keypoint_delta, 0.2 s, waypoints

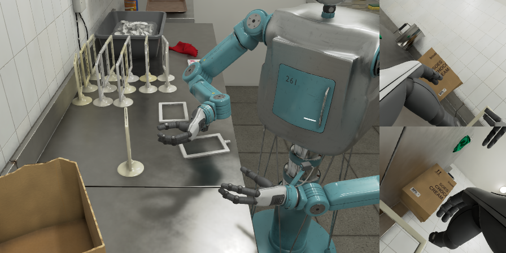R -75 595 932, -99 1 -11, 11 5 -99, 32, tips 15 23 125, 23 70 125, 7 70 125. L 129 637 769, -82 -11 56, 54 14 83, 96, tips 15 12 123, 21 -106 124, 4 -106 126. Camera 767, 1 52 85, 100 -1 0

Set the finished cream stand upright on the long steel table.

done
